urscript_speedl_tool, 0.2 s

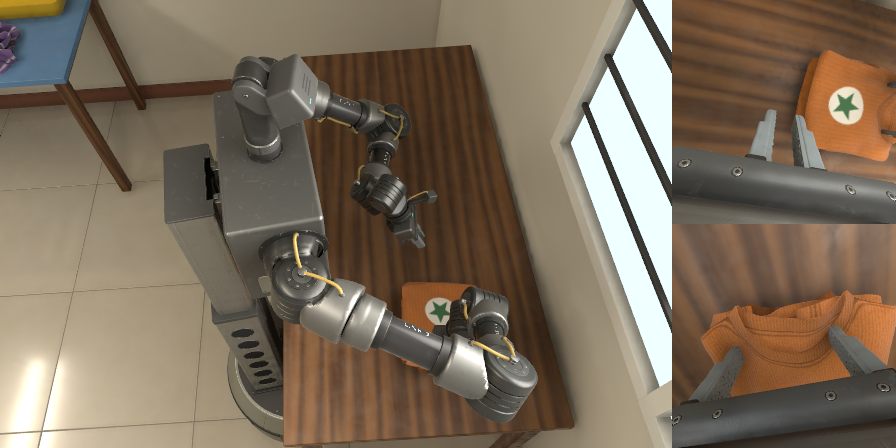R 231 1363 465, -3 100 0, -100 -3 0, 100. L 165 1245 727, 44 89 -8, -4 -7 -100, 20. Base. Camera 1427, -4 85 53, 100 4 0

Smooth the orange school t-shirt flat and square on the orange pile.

speedl(in_tool([0.001, 0.002, -0.034, 0.00, 0.00, 0.00]), a=5) # right
rq_move(23) # right
speedl(in_tool([0.000, 0.000, 0.000, 0.00, 0.00, 0.00]), a=5) # left
rq_move(209) # left
set_base([0.000, 0.000, 0.00])
